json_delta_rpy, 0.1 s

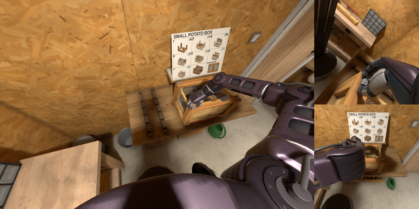R 425 -300 234, 0 -1 -100, -2 100 -1, 24, tips 12 19 105, 20 56 105, 5 57 106, -8 34 56, -18 33 50. Base. Head -11 54. Camera 122 -18 754, 57 -11 -81, -20 -98 0

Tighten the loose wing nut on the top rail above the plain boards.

{"arm": {"position": {"x": 0.4, "y": 0.6, "z": 0.6}, "rotation": {"roll": -0.1, "pitch": -0.4, "yaw": -8.2}, "grip": 0.21, "thumb": {"thumb_x": 1.0, "thumb_y": 11.8, "thumb_z": -1.0}, "index": {"index_x": 0.0, "index_y": -6.2, "index_z": -1.0}, "middle": {"middle_x": 0.0, "middle_y": -6.9, "middle_z": -2.0}, "ring": {"ring_x": 0.0, "ring_y": 0.0, "ring_z": -1.1}, "little": {"little_x": -0.3, "little_y": -0.2, "little_z": -1.2}}}
